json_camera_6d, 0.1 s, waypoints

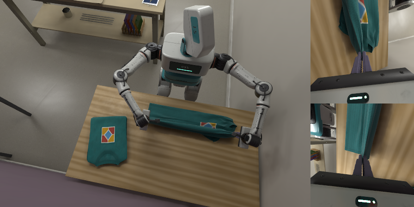R -55 107 1333, 7 2 100, -17 99 -1, 4. L 560 213 1289, 7 3 100, 17 -99 2, 5. Base. Camera 1384, 0 -39 -92
{"right": {"position": [-0.055, 0.107, 1.333], "rotation": [0.983, 0.168, -0.070, -0.169, 0.986, -0.008], "gripper": 0.004}, "left": {"position": [0.560, 0.213, 1.289], "rotation": [-0.983, -0.167, 0.072, 0.168, -0.986, 0.015], "gripper": 0.005}, "base": [0.000, 0.000, 0.000]}

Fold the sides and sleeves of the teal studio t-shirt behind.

{"right": {"position": [-0.058, 0.128, 1.342], "rotation": [0.983, 0.167, -0.072, -0.165, 0.986, 0.032], "gripper": 0.000}, "left": {"position": [0.556, 0.234, 1.297], "rotation": [-0.984, -0.165, 0.069, 0.163, -0.986, -0.028], "gripper": 0.000}, "base": [0.000, 0.000, 0.000]}
